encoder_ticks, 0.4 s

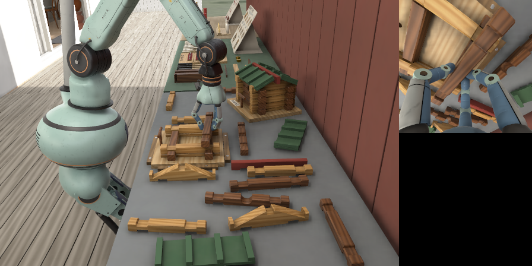R joints 48 27 109 9 41 -31, 289 -343 86, -3 2 -100, 92 -40 -4, 19, tips 0 -31 147, 4 7 146, -12 6 144. Torso joints 264. Base. Camera -182 -1366 604, 35 83 -43, 91 -40 -5
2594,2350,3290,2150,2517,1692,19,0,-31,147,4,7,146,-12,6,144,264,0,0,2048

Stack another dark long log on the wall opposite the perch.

2582,2359,3281,2123,2521,1696,4,0,-21,144,2,-5,142,-12,5,144,264,0,0,2048
